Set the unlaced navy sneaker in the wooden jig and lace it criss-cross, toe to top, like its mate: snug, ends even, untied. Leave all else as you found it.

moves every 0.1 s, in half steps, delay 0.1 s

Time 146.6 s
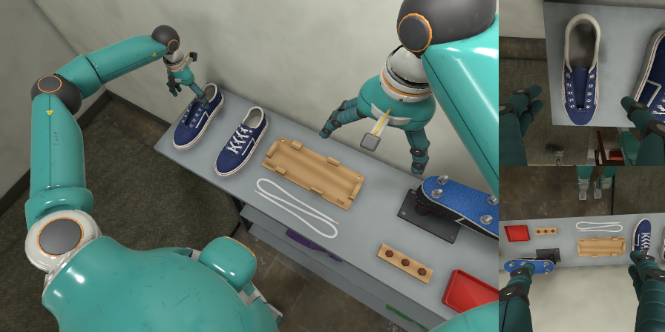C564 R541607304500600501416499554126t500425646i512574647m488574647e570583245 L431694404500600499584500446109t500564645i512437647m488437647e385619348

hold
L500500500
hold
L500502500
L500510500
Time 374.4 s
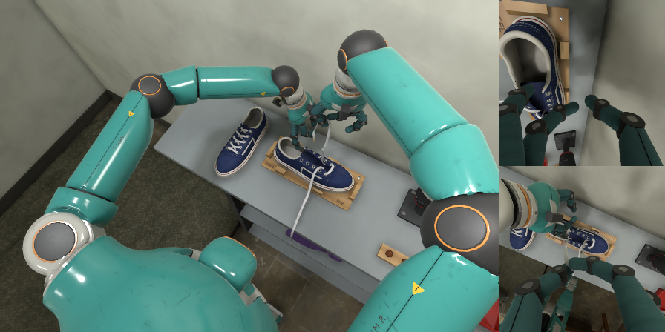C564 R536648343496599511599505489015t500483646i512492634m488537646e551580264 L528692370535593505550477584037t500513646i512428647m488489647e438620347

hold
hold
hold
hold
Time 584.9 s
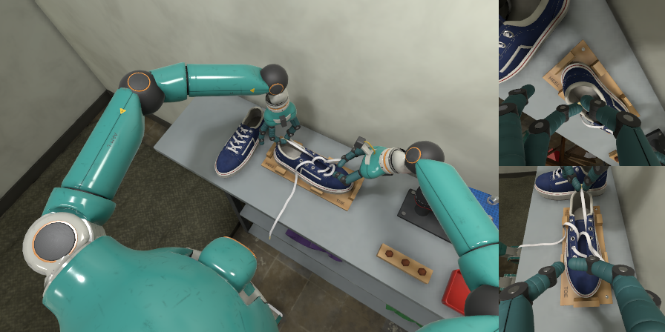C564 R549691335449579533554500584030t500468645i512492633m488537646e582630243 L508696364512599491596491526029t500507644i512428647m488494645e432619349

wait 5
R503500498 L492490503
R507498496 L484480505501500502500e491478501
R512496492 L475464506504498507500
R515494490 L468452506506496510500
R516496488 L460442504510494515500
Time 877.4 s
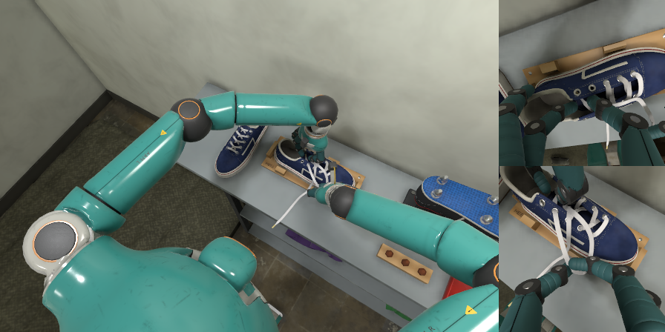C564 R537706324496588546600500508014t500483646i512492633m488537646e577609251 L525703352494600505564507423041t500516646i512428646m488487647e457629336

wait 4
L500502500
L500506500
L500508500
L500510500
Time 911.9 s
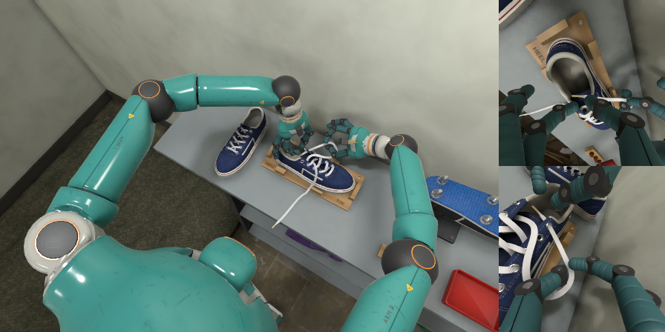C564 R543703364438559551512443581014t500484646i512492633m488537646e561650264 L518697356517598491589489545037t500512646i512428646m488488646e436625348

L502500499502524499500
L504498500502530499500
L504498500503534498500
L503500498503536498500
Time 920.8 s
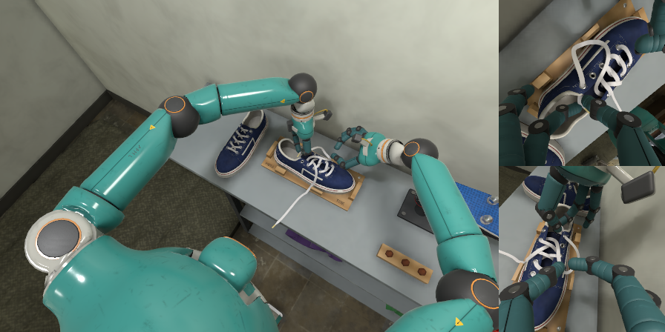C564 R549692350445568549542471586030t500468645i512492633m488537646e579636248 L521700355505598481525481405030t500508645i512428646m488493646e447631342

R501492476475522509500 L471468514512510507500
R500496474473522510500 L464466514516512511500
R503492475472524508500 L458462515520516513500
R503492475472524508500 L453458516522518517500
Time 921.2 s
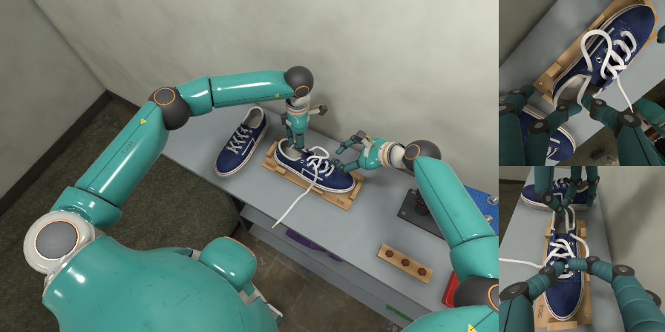C564 R549690344448573545558492581030t500468645i512492633m488537646e581629246 L514693358499600491519491402030t500508645i512428646m488493646e443624345

R501492476475524509500 L451460517521518518500
R501494476475524509500 L454462517520516516500e480456506
R504492476473524510500 L461468513515512512500
R503492475473522510500 L466472510511508510500
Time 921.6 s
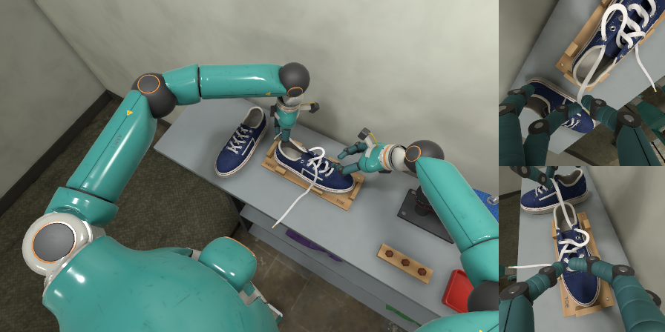C564 R550689338451578539572511569030t500468645i512492633m488537646e582624244 L504684362487599507506508401030t500508645i512428646m488493646e438615347

R502494477477520508500 L472480508506504506500
R502494480478518507500 L478482507502502503500
R500494486484514505500 L483484506
R499498491490510504500 L488488503
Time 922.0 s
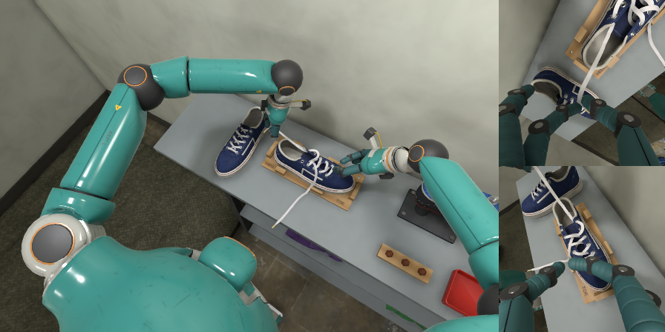C564 R550687334451581533580526554030t500468645i512492633m488537646e582620243 L498680364484598511503512401030t500508645i512428646m488493646e434612348

L489492502
R500500500498500501500 L494494502
hold
R500500500 L498500501
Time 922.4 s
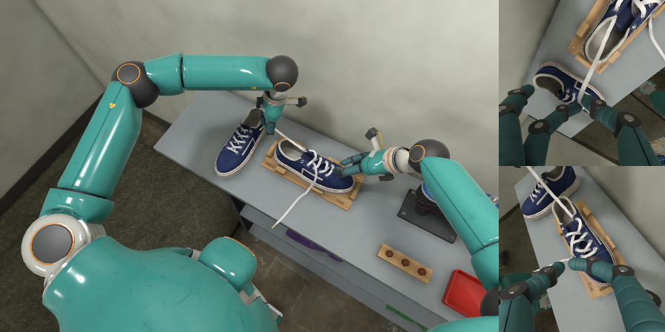C564 R550687333451581532581529551030t500468645i512492633m488537646e582620243 L496678364484598511503512401030t500508645i512428646m488493646e432612348

hold
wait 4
L497498499
L494494502
L490490504
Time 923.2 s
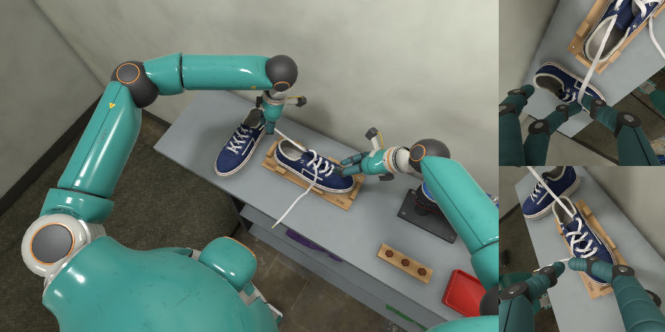C564 R550687333451581532581529551030t500468645i512492633m488537646e582620243 L495678364483598511503512401030t500508645i512428646m488493646e432611348

L488490503
L488490503
L488488503
L486488504
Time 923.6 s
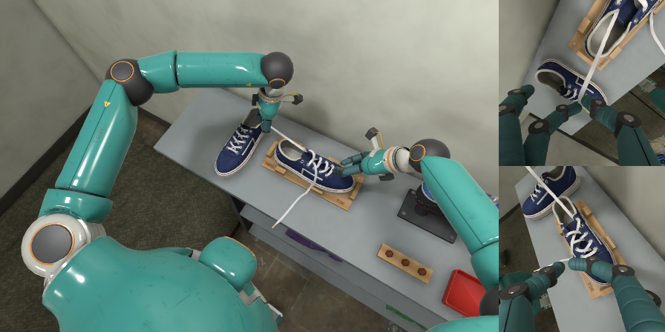C564 R550687333451581532581529551030t500468645i512492633m488537646e582620243 L493676365483598511503512401030t500508645i512428646m488493646e429610349

L486490504
L489492502
L492494503
L497496502
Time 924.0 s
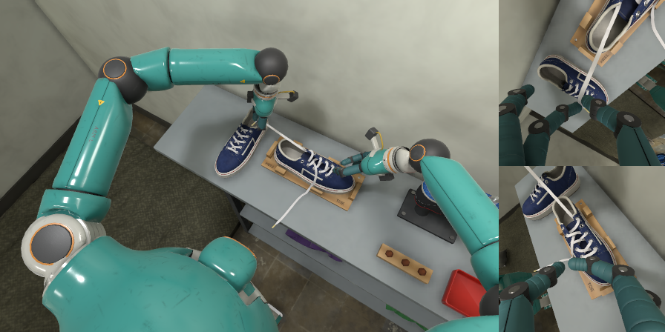C564 R550687333451581532581529551030t500468645i512492633m488537646e582620243 L490674366484598511503512401030t500508645i512428646m488493646e426609349

hold
hold
L500500500
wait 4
L498498501
L494496502
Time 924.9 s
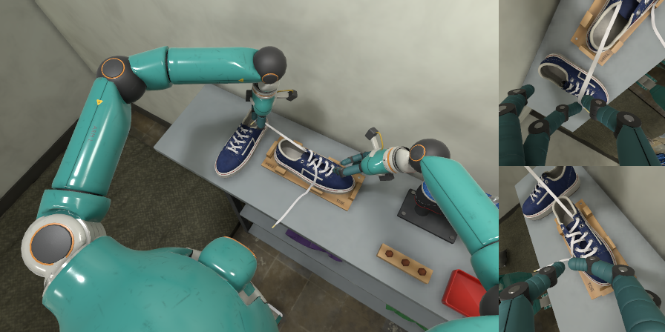C564 R550687333451581532581529551030t500468645i512492633m488537646e582620243 L490673366483598511503512401030t500508645i512428646m488493646e426609349

L494494502
L494494502
hold
hold
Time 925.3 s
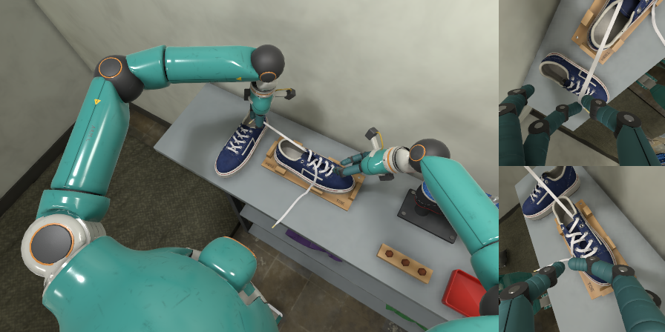C564 R550687333451581532581529551030t500468645i512492633m488537646e582620243 L489672366484598511503512401030t500508645i512428646m488493646e425608349

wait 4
L502502503502496496500
L504504507503492493500
L506508510505486490500
L511512514509480485500
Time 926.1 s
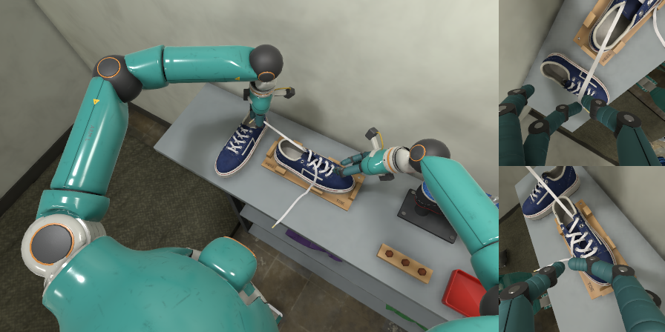C564 R550687333451581532581529551030t500468645i512492633m488537646e582620243 L489673367486598512507513401030t500508645i512428646m488493646e424609350

L515514519510476482500
L516516521510474479500
L517518520512472478500
L517516520512472478500
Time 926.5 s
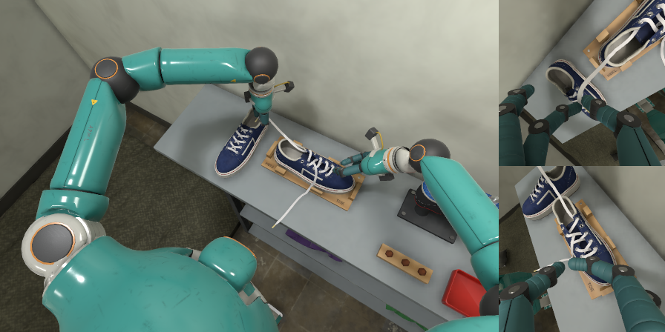C564 R550687333451581532581529551030t500468645i512492633m488537646e582620243 L493676371497598518527518406030t500508645i512428646m488493646e421611350

L516518521510472479500
L518520521510474479500
L525530520510474479500
L530540521510474479500
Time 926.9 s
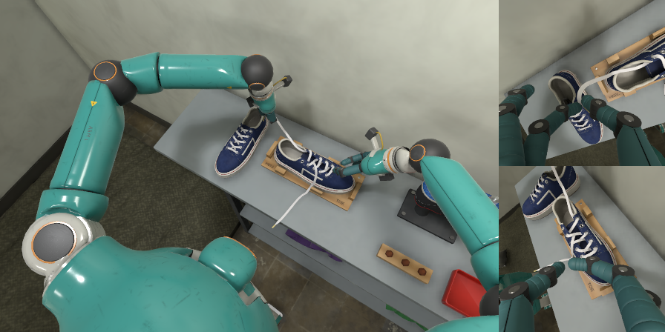C564 R550687333451581532581529551030t500468645i512492633m488537646e582620243 L497680376508596527549520415030t500508645i512428646m488493646e420614351

L536554522508476479500
L541560524507476477500
L542566521506478480500
L541566519504482481500
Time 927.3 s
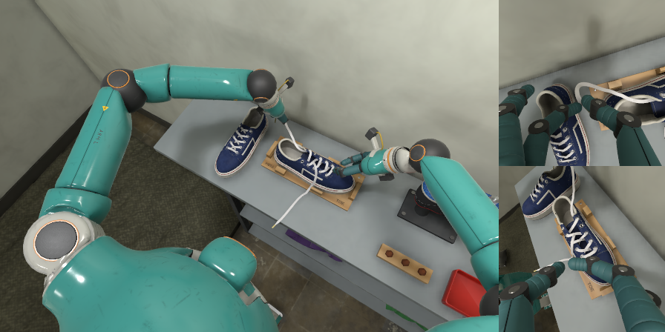C564 R550687333451581532581529551030t500468645i512492633m488537646e582620243 L504690381516593533565516425030t500508645i512428646m488493646e423621351

L536566512505486485500
L530562507504490491500
L524556501501496494500
L519554497
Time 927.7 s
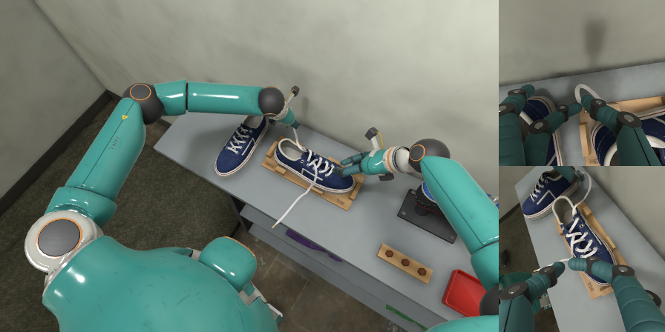C564 R550687333451581532581529551030t500468645i512492633m488537646e582620243 L513706384522590538574510434030t500508645i512428646m488493646e430633349

L516550495502500499500
L514544496
L511530498
L506520498
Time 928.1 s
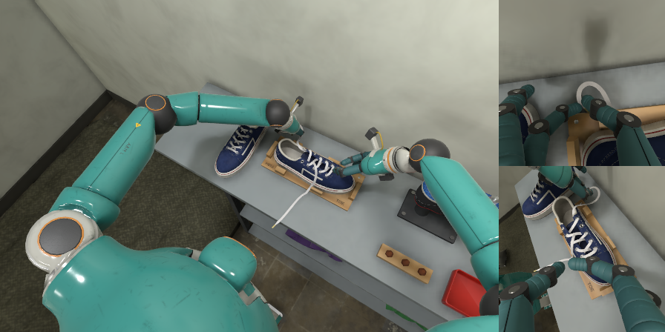C564 R550687333451581532581529551030t500468645i512492633m488537646e582620243 L516716383522590538574510434030t500508645i512428646m488493646e435638347

L502510499
hold
L500500500
hold
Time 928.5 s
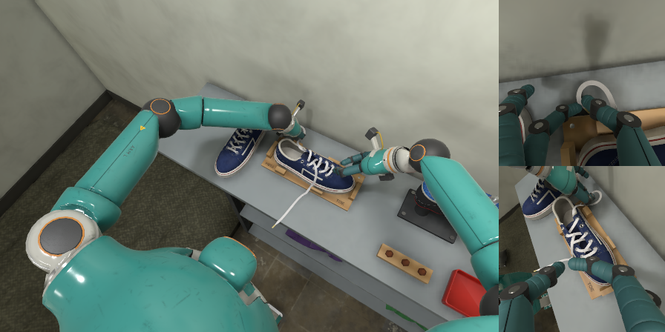C564 R550687333451581532581529551030t500468645i512492633m488537646e582620243 L517718383522590538574510434030t500508645i512428646m488493646e435639346

Lt500506500m500495500
hold
Lm500495501
Lt500504500m500495501
Lt500503501
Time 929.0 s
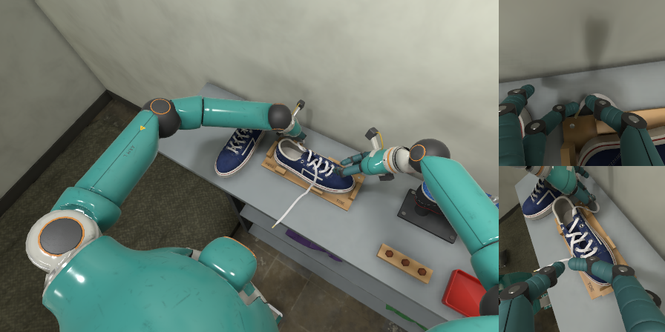C564 R550687333451581532581529551030t500468645i512492633m488537646e582620243 L517718383522590538574510434039t500514645i512428646m488488646e435639346

hold
hold
hold
hold
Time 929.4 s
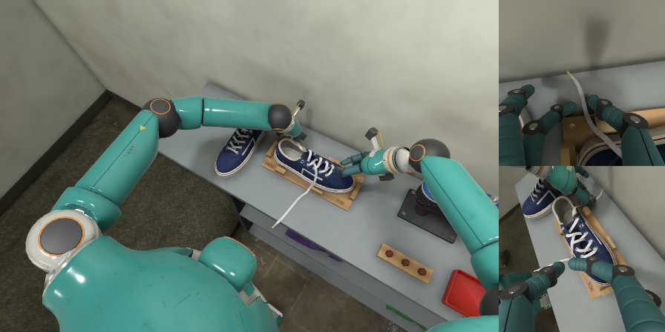C564 R550687333451581532581529551030t500468645i512492633m488537646e582620243 L517717383522590538574510434042t500516646i512428646m488486647e435639346

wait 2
L499492498
L497480495
L495464492
L493454485
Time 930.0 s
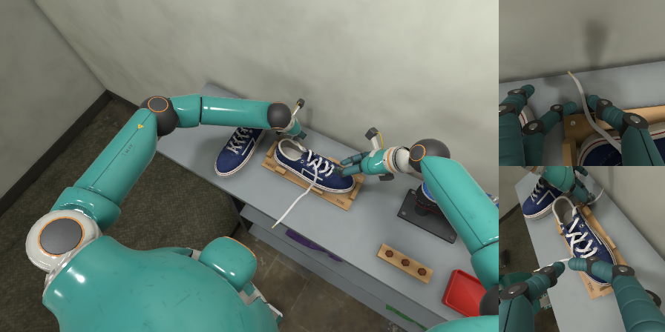C564 R550687333451581532581529551030t500468645i512492633m488537646e582620243 L516713382523589539574510434042t500516646i512428646m488486647e433637347

L490446485497496499500e483460511
L489444483496492498500
L488446481495486496500
L485452481492478495500
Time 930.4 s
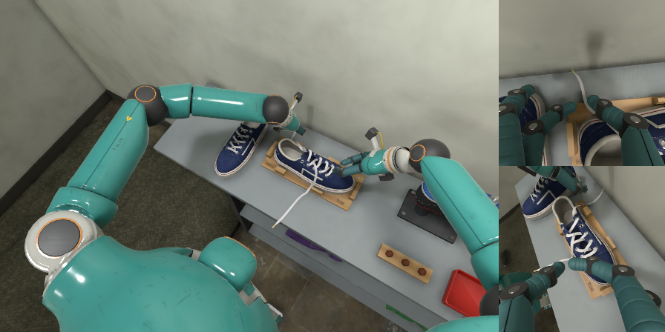C564 R550687333451581532581529551030t500468645i512492633m488537646e582620243 L514702378522590538578507438042t500516646i512428646m488486647e429629349

L485456481490470492500
L485458481490466492500
L485460481488466493500
L484462479487466491500
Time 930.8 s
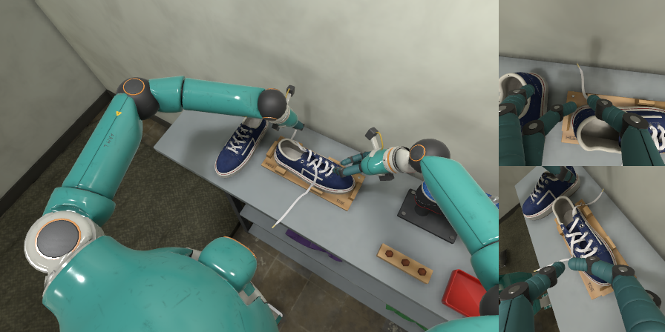C564 R550687333451581532581529551030t500468645i512492633m488537646e582620243 L510692374519591536591498458042t500516646i512428646m488486647e426624350

L486466474487466491500
L488472470490464492500
L491476463490464492500
L490480459490464492500
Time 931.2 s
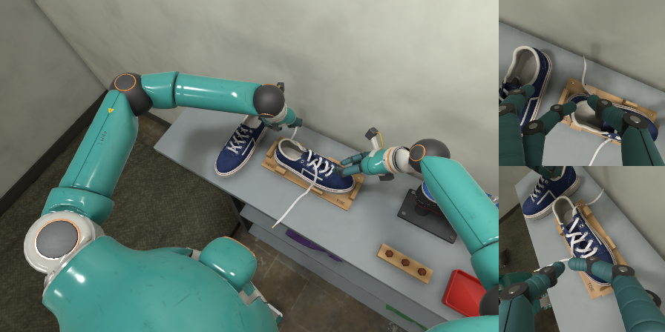C564 R550687333451581532581529551030t500468645i512492633m488537646e582620243 L508686367516593533598489484042t500516646i512428646m488486647e425622351

L489482457490464492500
L491484456490466492500
L491488456490466495500
L492494458490464495500
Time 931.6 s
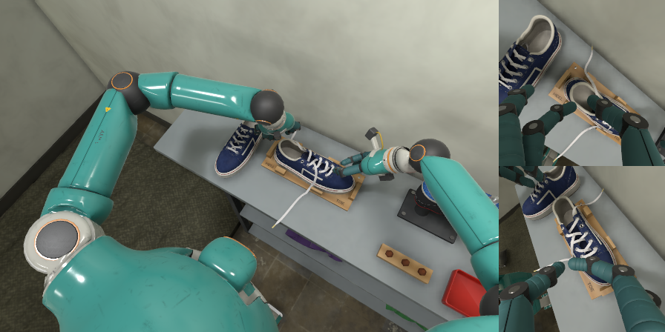C564 R550687333451581532581529551030t500468645i512492633m488537646e582620243 L506682358513594530598483511042t500516646i512428646m488486647e424621351

L494500457491462494500
L493504455491464494500
L493506455492464495500
L493508455494464494500
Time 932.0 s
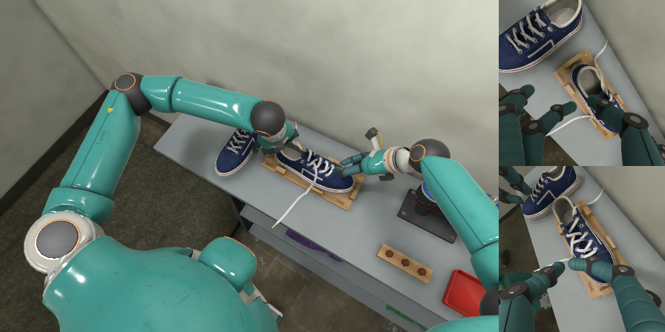C564 R550687333451581532581529551030t500468645i512492633m488537646e582620243 L504683348510596528590480538042t500516646i512428646m488486647e426622350

L493510455494464494500
L494510457492464495500
L495514458492462495500
L495518458494462494500
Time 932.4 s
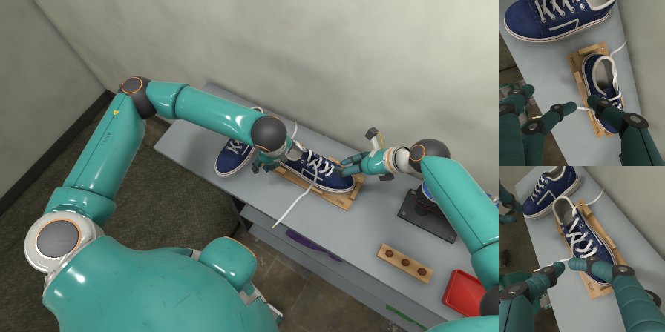C564 R550687333451581532581529551030t500468645i512492633m488537646e582620243 L503685338507597525575479562042t500516646i512428646m488486647e429625350

L495520458494464494500e516514495
L495520458493464497500e516514495
L495522458493462497500e517518494
L495524458495462496500
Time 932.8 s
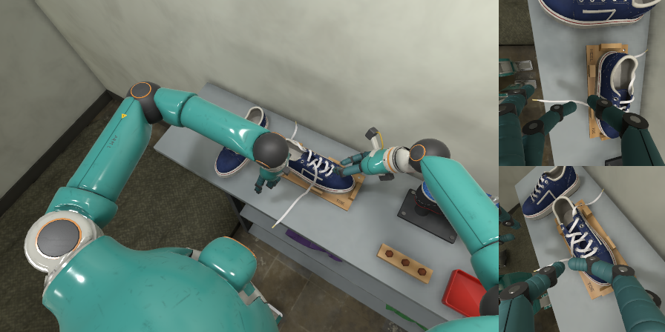C564 R550687333451581532581529551030t500468645i512492633m488537646e582620243 L501690329503597522554480581042t500516646i512428646m488486647e433629349

L495524458495464496500
L494526461496464498500
L497528462496462498500
L497528462496462498500
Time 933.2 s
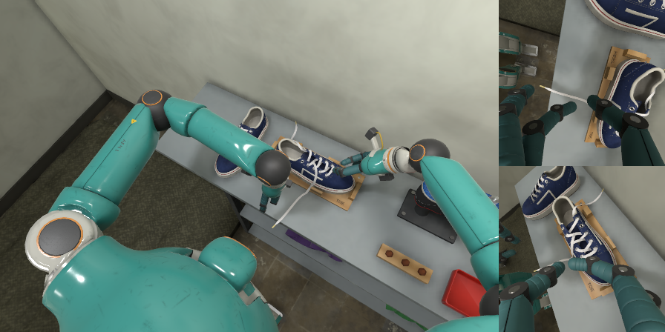C564 R550687333451581532581529551030t500468645i512492633m488537646e582620243 L500695320500598520529481594042t500516646i512428646m488486647e436635347

L497528462496462498500
L496528464496462498500
L496530467496462498500
L496532472499464498500
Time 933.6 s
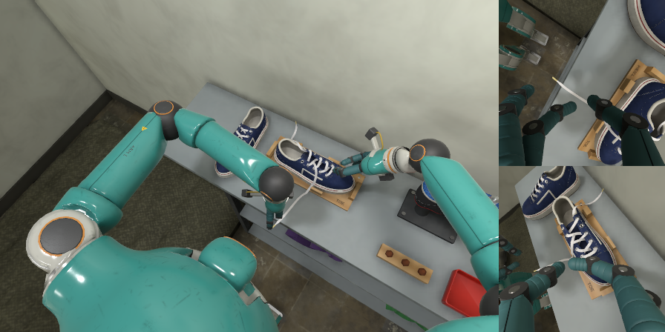C564 R550687333451581532581529551030t500468645i512492633m488537646e582620243 L500702312497599516501484599042t500516646i512428646m488486647e440641344

L496534474499464498500
L497534476499462498500
L497534481497462499500
L497534481497466499500
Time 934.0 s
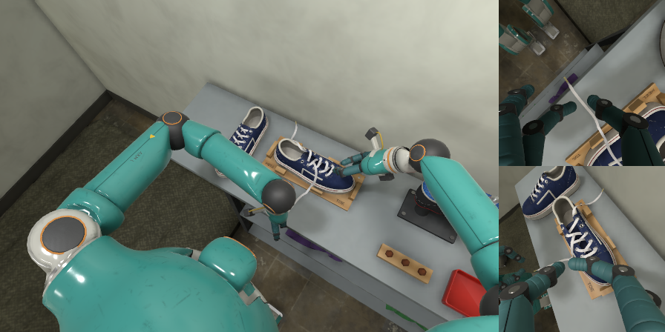C564 R550687333451581532581529551030t500468645i512492633m488537646e582620243 L499708308494599515477484596042t500516646i512428646m488486647e441647342

L496536483499472498500
L497538488500478500500
L498536494500488500500
L501532497499496498500
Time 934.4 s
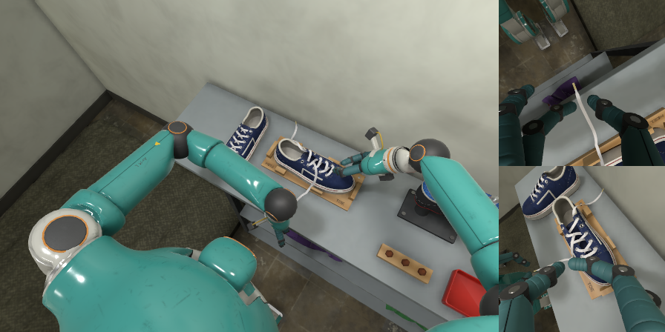C564 R550687333451581532581529551030t500468645i512492633m488537646e582620243 L498717305491599512458485590042t500516646i512428646m488486647e441655339

L502522499
L499514498500500500500
L500508500
hold
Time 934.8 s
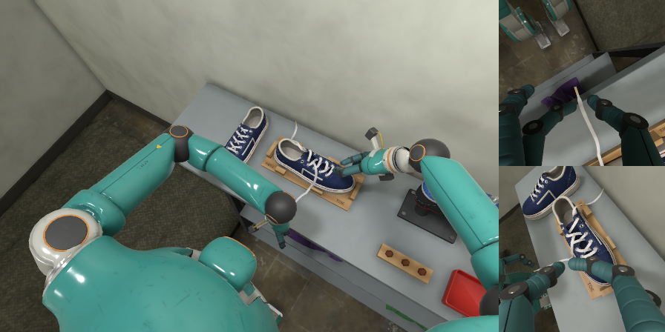C564 R550687333451581532581529551030t500468645i512492633m488537646e582620243 L498721304492599512458486589042t500516646i512428646m488486647e441656338

L500500500
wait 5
L500502500
L499504498
L498508497
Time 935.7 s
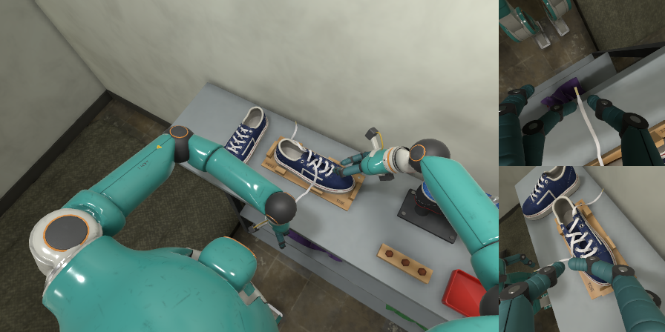C564 R550687333451581532581529551030t500468645i512492633m488537646e582620243 L498721304492599512458486590042t500516646i512428646m488486647e441657338

L497510495
L498510497
L499512498
L500512500
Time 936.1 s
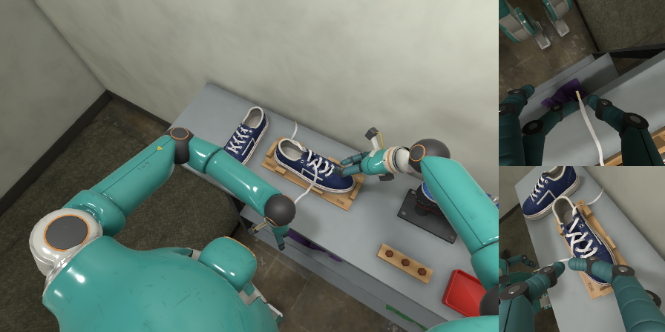C564 R550687333451581532581529551030t500468645i512492633m488537646e582620243 L498723304492599512458486590042t500516646i512428646m488486647e441658338

L500512500
L500510500
L500508500
hold
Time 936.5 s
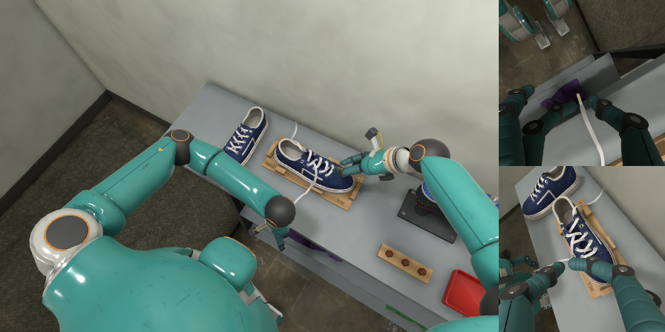C564 R550687333451581532581529551030t500468645i512492633m488537646e582620243 L498726304492599512458486590042t500516646i512428646m488486647e441659337

L500502500
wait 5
Lt500493500m500505500
hold
Lt500493499
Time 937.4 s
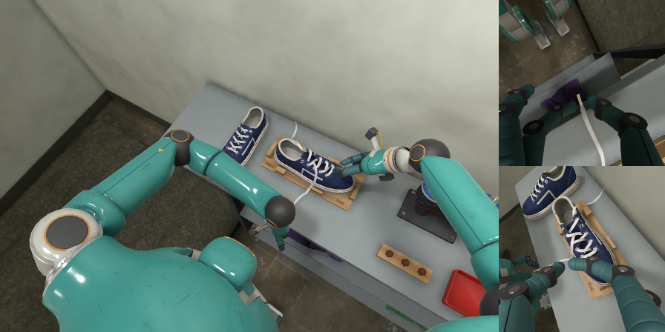C564 R550687333451581532581529551030t500468645i512492633m488537646e582620243 L498726304492599512458486590036t500512646i512428646m488488647e441659337

Lt500496499m500506499
Lm500504499
hold
hold
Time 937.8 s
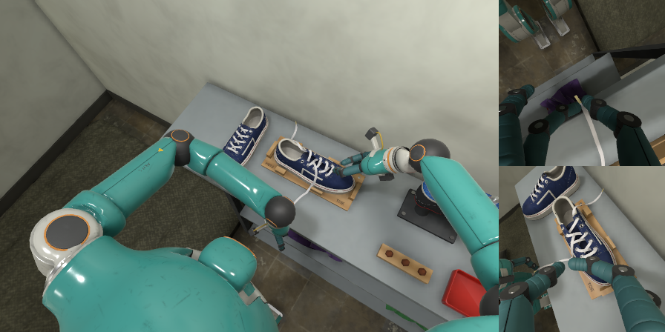C564 R550687333451581532581529551030t500468645i512492633m488537646e582620243 L498726304492599512458486590031t500508645i512428646m488493646e441659337

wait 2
L500496500
L499492498
L499484498
L497476499500502500500
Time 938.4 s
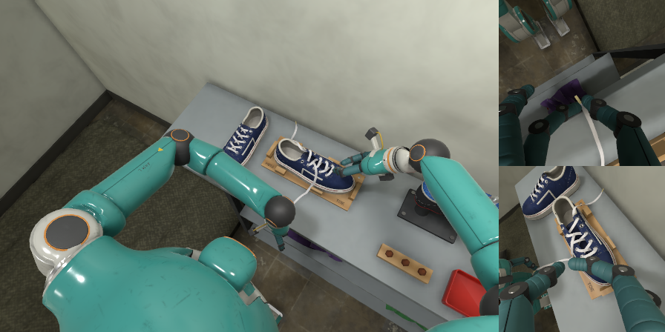C564 R550687333451581532581529551030t500468645i512492633m488537646e582620243 L498724303492599512458486590031t500508645i512428646m488493646e441659337

L496466505498508501500
L493458512497516499500
L490450518496524500500
L486446523494530502500
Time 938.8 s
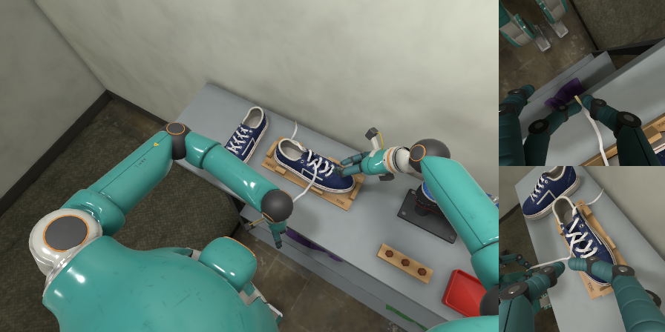C564 R550687333451581532581529551030t500468645i512492633m488537646e582620243 L496715305493599511468488594031t500508645i512428646m488493646e439653341

L486444530494534502500
L484442534496536500500
L481440538494538499500
L480440539494538499500
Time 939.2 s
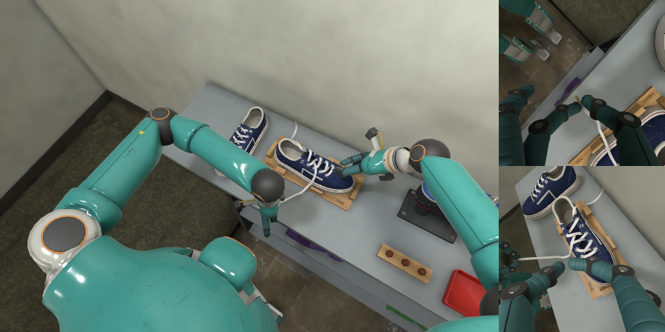C564 R550687333451581532581529551030t500468645i512492633m488537646e582620243 L493704311495599509491491599031t500508645i512428646m488493646e434646345

L479438542496536500500
L480438543496536500500
L480438543494536499500
L480438543494536499500
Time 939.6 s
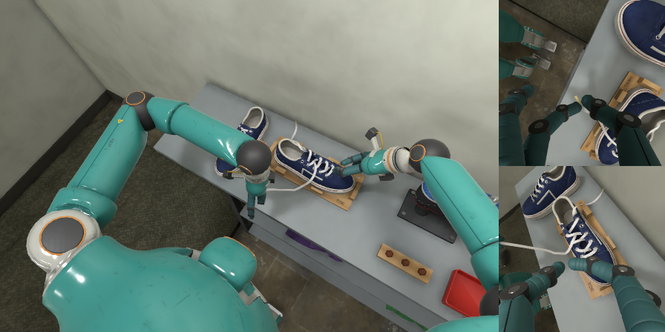C564 R550687333451581532581529551030t500468645i512492633m488537646e582620243 L488689322499600505521495598031t500508645i512428646m488493646e422634350

L481438545497536499500e462452510
Re499490503 L485440547497536499500
L491440553497532499500
L497440559497530499500
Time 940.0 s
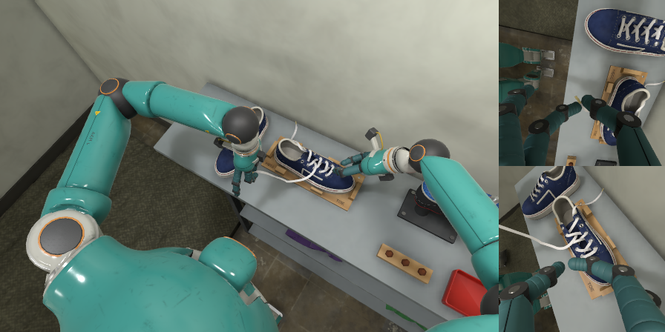C564 R550687333451581532581529551030t500468645i512492633m488537646e582619243 L485676332501600503546497589031t500508645i512428646m488493646e414625352

L503442564497528499500
L505444568497524499500
L507444567499524498500
L505448563499522498500
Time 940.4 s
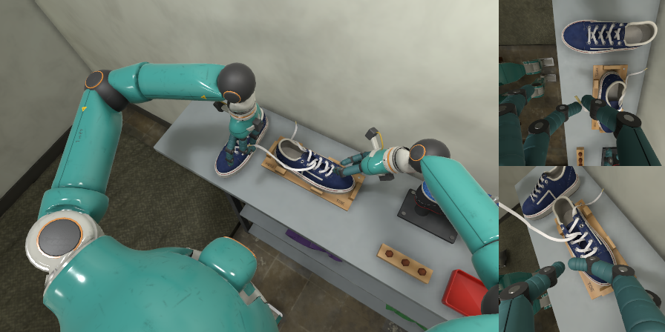C564 R550687333451581532581529551030t500468645i512492633m488537646e582619243 L486663346502600501562498578031t500508645i512428646m488493646e412619352

L503452553499518498500
L498460542500514500500e498468497
L491468527500508500500e490462495
L485474514502504499500e483472496
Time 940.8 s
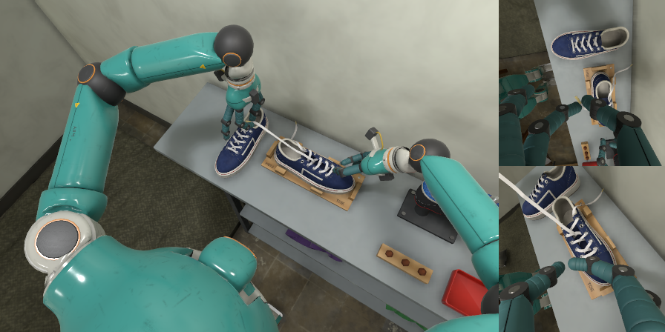C564 R550687333451581532581529551030t500468645i512492633m488537646e582619243 L485654355502600500570498571031t500508645i512428646m488493646e411612351

L484482505e485486498
L486486504
L490486504
L496492500
